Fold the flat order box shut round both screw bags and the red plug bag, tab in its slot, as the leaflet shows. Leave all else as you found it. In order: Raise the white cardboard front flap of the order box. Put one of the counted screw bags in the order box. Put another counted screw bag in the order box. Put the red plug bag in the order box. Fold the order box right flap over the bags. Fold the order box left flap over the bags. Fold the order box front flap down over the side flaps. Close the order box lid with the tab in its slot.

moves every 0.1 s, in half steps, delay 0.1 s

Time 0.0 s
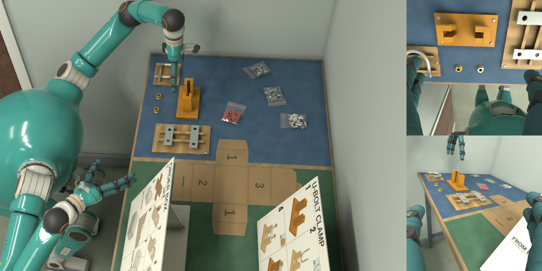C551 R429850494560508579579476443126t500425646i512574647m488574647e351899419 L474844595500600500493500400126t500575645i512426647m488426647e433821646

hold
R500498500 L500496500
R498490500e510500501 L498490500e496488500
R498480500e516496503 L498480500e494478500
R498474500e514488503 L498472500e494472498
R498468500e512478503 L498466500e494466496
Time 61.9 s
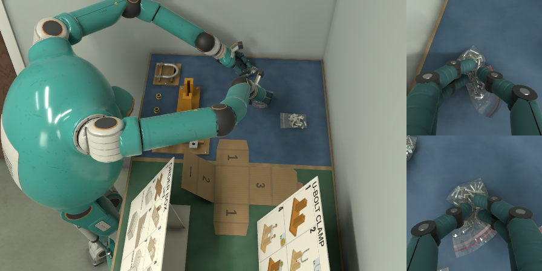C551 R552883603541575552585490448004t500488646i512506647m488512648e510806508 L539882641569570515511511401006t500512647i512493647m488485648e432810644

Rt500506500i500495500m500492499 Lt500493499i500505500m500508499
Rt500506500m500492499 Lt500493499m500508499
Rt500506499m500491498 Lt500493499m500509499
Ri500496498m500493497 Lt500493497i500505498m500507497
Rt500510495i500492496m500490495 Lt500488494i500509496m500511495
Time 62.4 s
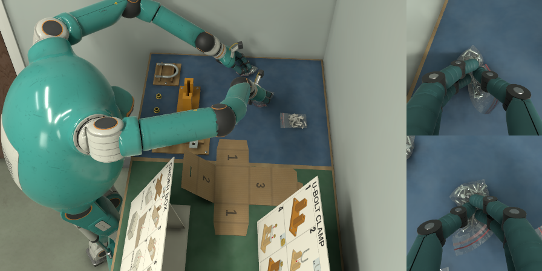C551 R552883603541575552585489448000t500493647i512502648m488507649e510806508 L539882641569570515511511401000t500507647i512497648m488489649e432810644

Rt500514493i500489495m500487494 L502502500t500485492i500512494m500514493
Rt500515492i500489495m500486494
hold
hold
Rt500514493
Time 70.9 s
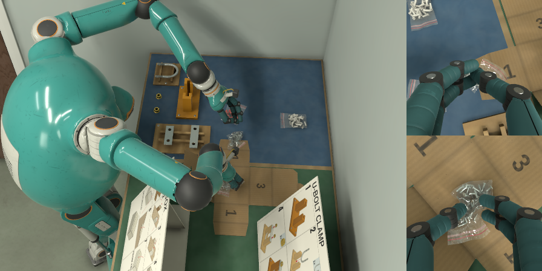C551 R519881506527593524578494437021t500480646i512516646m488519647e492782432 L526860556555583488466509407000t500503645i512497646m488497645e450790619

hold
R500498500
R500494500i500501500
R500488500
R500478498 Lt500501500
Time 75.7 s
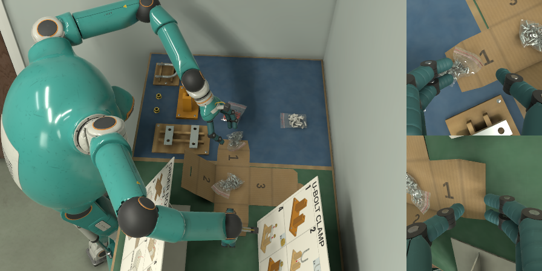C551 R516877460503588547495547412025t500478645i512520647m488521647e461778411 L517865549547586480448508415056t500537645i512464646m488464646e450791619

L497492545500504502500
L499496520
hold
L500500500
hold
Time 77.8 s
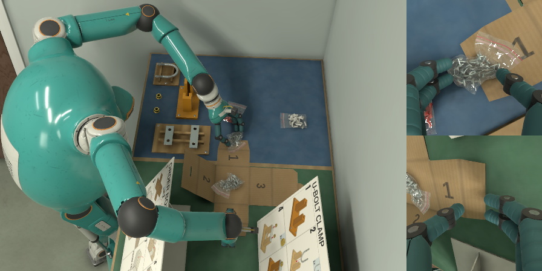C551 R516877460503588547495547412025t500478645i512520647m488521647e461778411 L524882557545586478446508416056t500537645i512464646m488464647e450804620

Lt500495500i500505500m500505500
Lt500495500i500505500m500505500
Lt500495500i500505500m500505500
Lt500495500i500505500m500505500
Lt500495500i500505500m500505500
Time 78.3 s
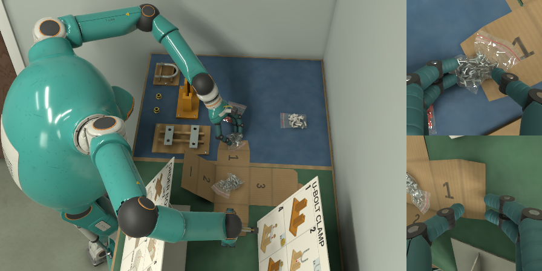C551 R516877460503588547495547412025t500478645i512520647m488521647e461778411 L524882557545586478446508416042t500530646i512472646m488470647e450804620

Lt500495500i500505500m500505500
L500502500t500495500i500505500m500505500
Lt500494500i500505500m500506500
Lt500494500i500505500m500506500
Lt500494499i500505500m500506499
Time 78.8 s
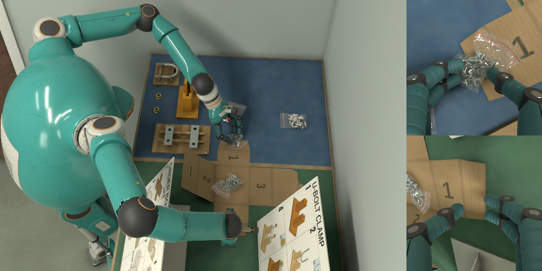C551 R516877460503588547495547412025t500478645i512520647m488521647e461778411 L524882557545586478446508416031t500525646i512478646m488475647e450804620

Lt500494499i500505500m500507499
Lt500494499i500505500
Lt500495500i500505500m500506500
Lt500496500i500505500m500505500
Lt500496500i500505500m500506500
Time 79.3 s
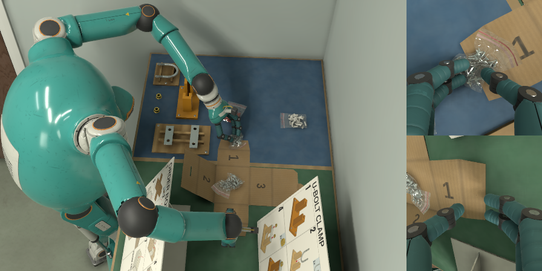C551 R516877460503588547495547412025t500478645i512520647m488521647e461778411 L524882557545586478446508416017t500517645i512486646m488481647e450804620

Lt500495500i500505500m500506499
Lt500495500i500505500m500507499
Lt500495500i500505500m500507499
Lt500494500i500505500
Lt500494500i500505500m500506500
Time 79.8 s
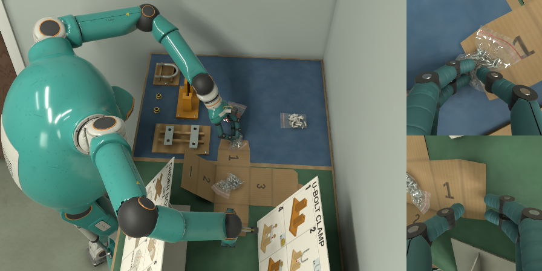C551 R516877460503588547495547412025t500478645i512520647m488521647e461778411 L524882557545586478446508416004t500511646i512493647m488488647e450804620

Lt500494500i500506500m500506500
Lt500493499m500507499
Lt500493499m500508499
Lt500497499m500508499
Lm500508498
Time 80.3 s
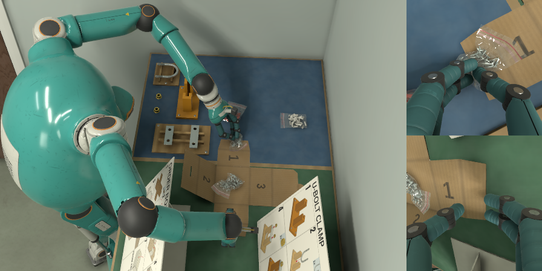C551 R516877460503588547495547412025t500478645i512520647m488521647e461778411 L524882557545586478446508416000t500506647i512497648m488492648e450804620

Lt500491496i500507497m500508496
Lt500485493i500511495m500511494
Lt500481490i500513493m500515492
hold
hold
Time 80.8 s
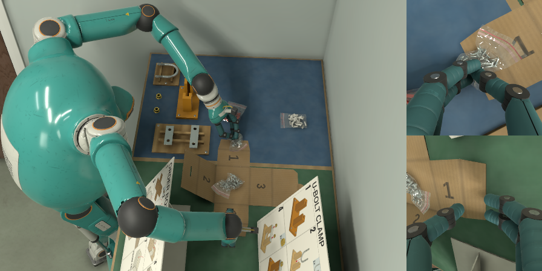C551 R516877460503588547495547412025t500478645i512520647m488521647e461778411 L524882557545586478446508416000t500504646i512500647m488492649e450804620

hold
hold
hold
hold
hold
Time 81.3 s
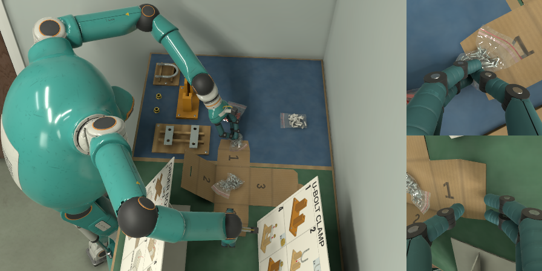C551 R516877460503588547495547412025t500478645i512520647m488521647e461778411 L524882557545586478446508416000t500504646i512501646m488491648e450804620

hold
hold
hold
hold
hold
hold
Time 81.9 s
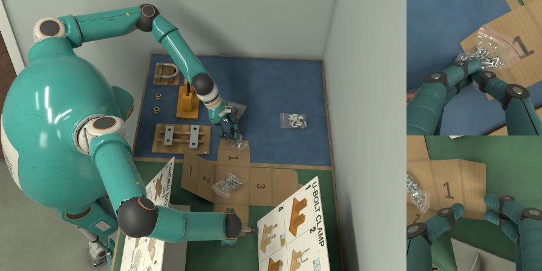C551 R516877460503588547495547412025t500478645i512520647m488521647e461778411 L524882557545586478446508416000t500504646i512501646m488491648e450804620

hold
hold
hold
hold
hold
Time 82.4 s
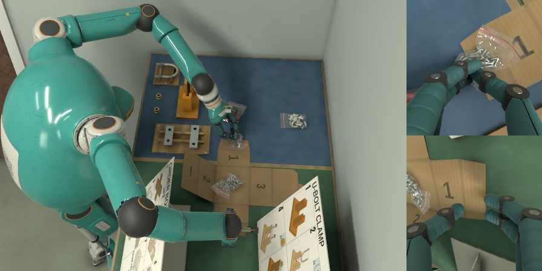C551 R516877460503588547495547412025t500478645i512520647m488521647e461778411 L524882557545586478446508416000t500504646i512501646m488491648e450804620

L502498502
L502492502
L502480498
L499466492e502472498
L497460482
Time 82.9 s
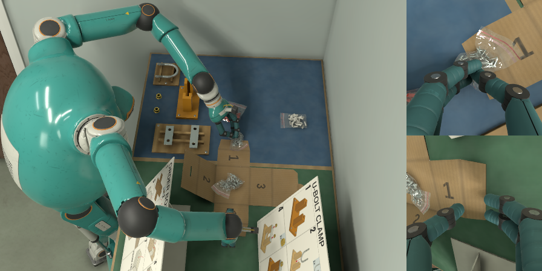C551 R517877460503588547495547412025t500478645i512520647m488521647e461778411 L524880557545586478446508416000t500504645i512501646m488491648e450803620

L497458466
R500502500 L493466444
L492476424
L492488410
L493494402
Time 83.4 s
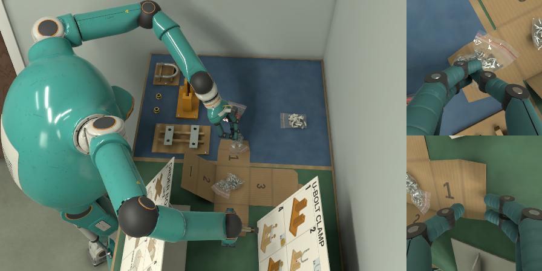C551 R517877460503588547495547412025t500478645i512520647m488521647e461778411 L523871545545586478446507416000t500504646i512501646m488490648e452796613

L491504406
L492514420
L494520438
L497526454
L497528470
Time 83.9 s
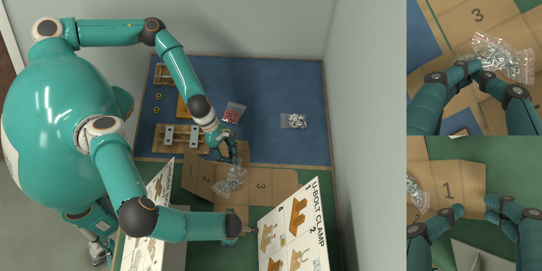C551 R517877460503588547495547412025t500478645i512520647m488521647e461778411 L521873522545586478446508416000t500504646i512501646m488491648e456799594

L497522482
L498512490
hold
hold
hold
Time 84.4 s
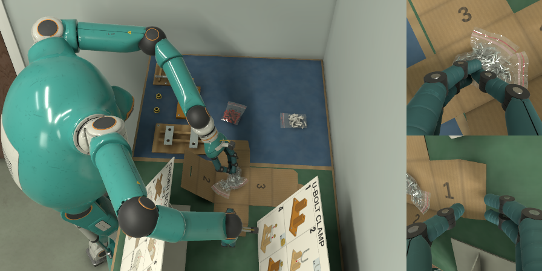C551 R517877460503588547495547412025t500478645i512520647m488521647e461778411 L521877517546586478446508416000t500504646i512501646m488491648e456803589

hold
hold
hold
hold
hold
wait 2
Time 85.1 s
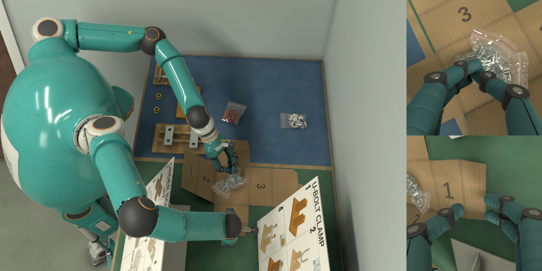C551 R517877460503588547495547412025t500478645i512520647m488521647e461778411 L521877517546586478446508416000t500504646i512501646m488491648e456803589

Lt500485492i500509495m500515493
Lt500499497i500495499m500503497
Lt500520500i500475501m500484499
Lt500531500i500470501m500480499
Lt500529501m500476500
Lt500517500i500481500m500483500
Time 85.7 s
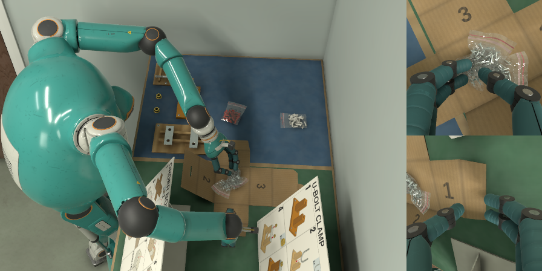C551 R517877460503588547495547412025t500478645i512520647m488521647e461778411 L521877517546586478446508416021t500520646i512483647m488480647e456803589

hold
hold
hold
hold
L500498500
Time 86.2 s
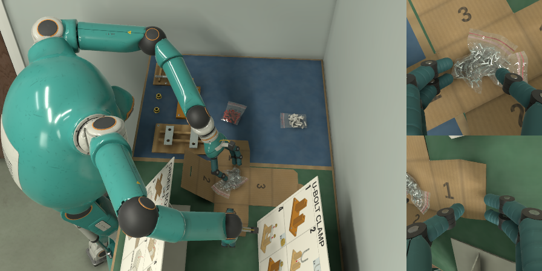C551 R517877460503588547495547412025t500478645i512520647m488521647e461778411 L521877517546586478446508416056t500537646i512465647m488464647e456803589

L500496500
L500490500
L498480502
L495468505
L494458511
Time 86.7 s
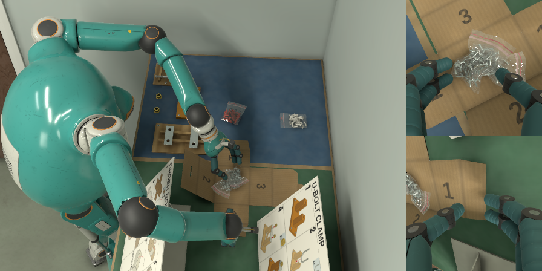C551 R517877460503588547495547412025t500478645i512520647m488521647e461778411 L521876517546586478446508416056t500537646i512464647m488464647e457801590

L494456523500498500500
L495460545500494500500
L498470565500492500500
L499478583500490500500
L498484593500488498500
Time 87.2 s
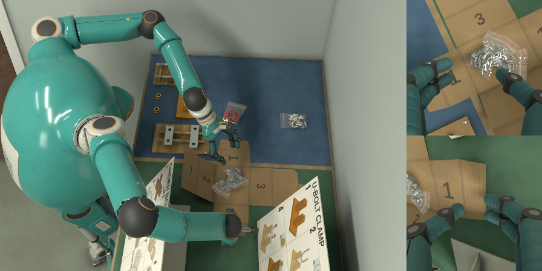C551 R516877460503588547495547412025t500478645i512520647m488521647e461778411 L519865525547586480448508415056t500537646i512464647m488464647e456793600

L497490598500488498500e479478574
L495496598500488500500
L493500598500490500500
L491504599500492500500
L489506599500492500500
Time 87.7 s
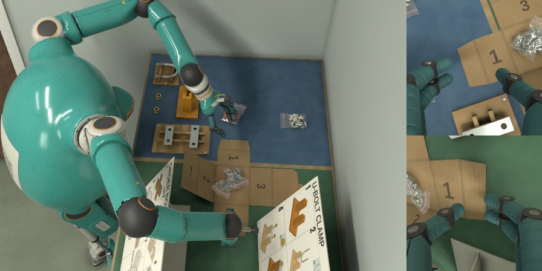C551 R517877460503588547495547412025t500478645i512520647m488521647e461778411 L518862554550585485459508409056t500537646i512464647m488464647e449789621

L489506595500490500500
L490506591500492500500
L492506578500494498500
L493506558500494498500e472494531
L496502537e484492517
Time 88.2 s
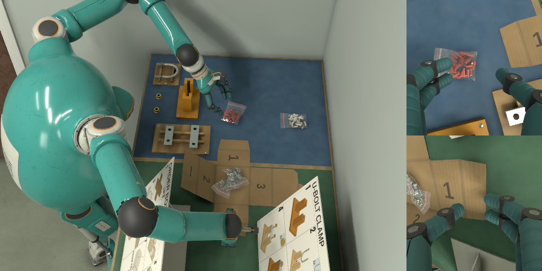C551 R517877460503588547495547412025t500478645i512520647m488521647e461778411 L515863579552585488466508406056t500537646i512464647m488464647e438789639

L500498516
hold
hold
hold
L504510499
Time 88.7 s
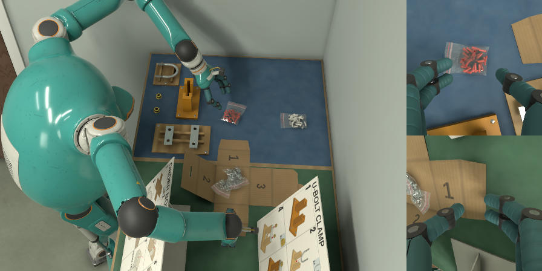C551 R517877460503588547495547412025t500478645i512520647m488521647e461778411 L514863584552584489467508406056t500537646i512464647m488464647e436788641

L508522499
L514540498
L519552495
L521556495
L520554497
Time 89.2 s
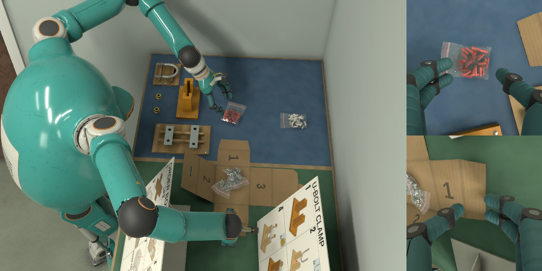C551 R517877460503588547495547412025t500478645i512520647m488521647e461778411 L517870584552585489467508406056t500537646i512464647m488464647e438794639

L516544498
L514532496
L510518498
L504512499
hold
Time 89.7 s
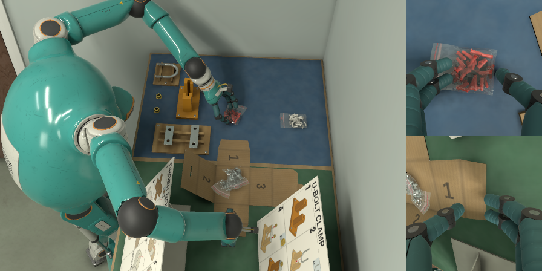C551 R517877460503588547495547412025t500478645i512520647m488521647e461778411 L522882583552585489467508406056t500537646i512464647m488464647e441802635

L500502500
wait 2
Lt500494500i500505500m500506500
hold
Li500505500
Lt500494500i500505500m500506500
